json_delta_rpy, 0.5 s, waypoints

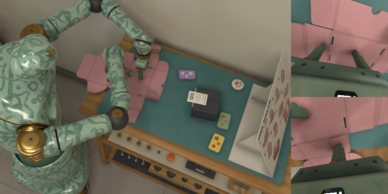R 435 125 32, 0 0 -100, -41 -91 0, 0. L 573 181 27, 1 -1 -100, -42 -91 0, 88. Base. Camera 437 -708 1358, 8 48 -87, 99 -14 1

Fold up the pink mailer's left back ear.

{"right": {"position": {"x": -4.3, "y": -29.7, "z": 60.0}, "rotation": {"roll": -0.2, "pitch": -0.2, "yaw": 0.6}, "grip": 0.36}, "left": {"position": {"x": 0.7, "y": 4.9, "z": 10.0}, "rotation": {"roll": -0.2, "pitch": 0.3, "yaw": 0.4}, "grip": 0.43}, "base": {"forward": 0.1, "left": 0.1, "turn_left": 0.0}}
